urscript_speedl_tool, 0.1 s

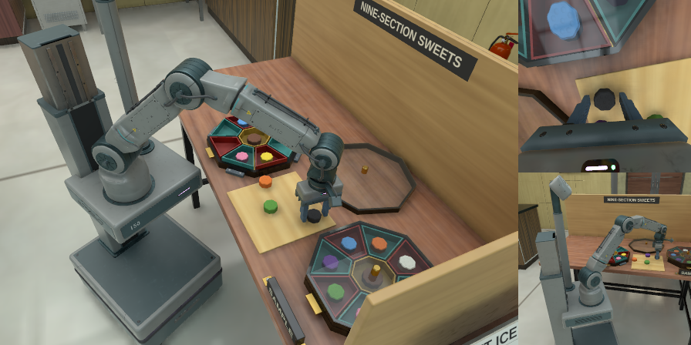R 171 766 644, 0 100 0, -95 0 -33, 53. Base. Camera 790, 2 69 72, 100 -3 0

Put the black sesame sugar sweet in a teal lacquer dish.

speedl(in_tool([0.000, 0.000, 0.000, 0.00, 0.00, 0.00]), a=5)
rq_move(132)
set_base([0.000, 0.000, 0.00])
